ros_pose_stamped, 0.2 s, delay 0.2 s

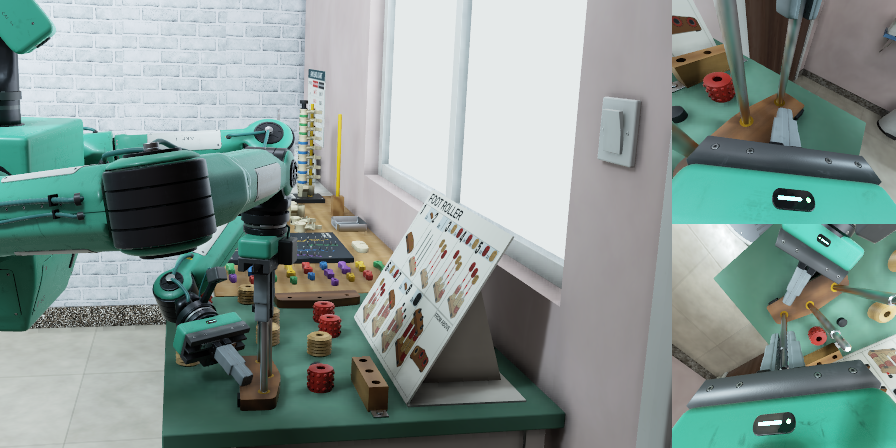R 474 -143 145, 0 0 -100, 26 96 0, 11. L 443 -116 32, 57 -72 -39, -79 -62 -1, 0. Camera 499 -1318 523, 6 98 -20, 100 -6 3
right_pose: {position: {x: 0.4741, y: -0.1432, z: 0.1449}, orientation: {x: 0.133, y: 0.991, z: -0.001, w: 0.001}}
right_gripper: {position: 0.0110}
left_pose: {position: {x: 0.4429, y: -0.1159, z: 0.0317}, orientation: {x: 0.749, y: -0.366, z: 0.498, w: 0.239}}
left_gripper: {position: 0.0000}

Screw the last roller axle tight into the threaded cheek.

right_pose: {position: {x: 0.4747, y: -0.1439, z: 0.1448}, orientation: {x: 0.533, y: 0.846, z: 0.000, w: 0.004}}
right_gripper: {position: 0.0000}
left_pose: {position: {x: 0.4432, y: -0.1154, z: 0.0251}, orientation: {x: 0.755, y: -0.368, z: 0.489, w: 0.236}}
